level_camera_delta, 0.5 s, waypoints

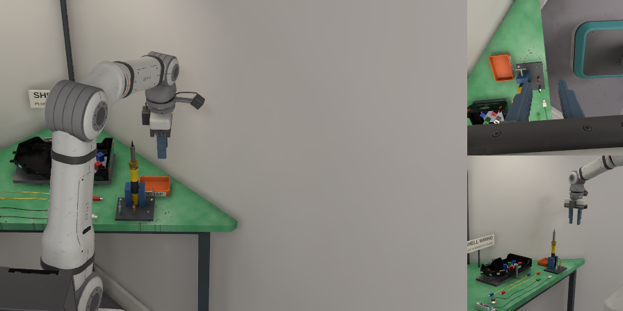R -133 1156 1494, 0 100 -1, 0 -1 -100, 34. Camera 1409, 2 62 79, 100 -3 0

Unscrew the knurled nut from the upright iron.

R416491573500576500500
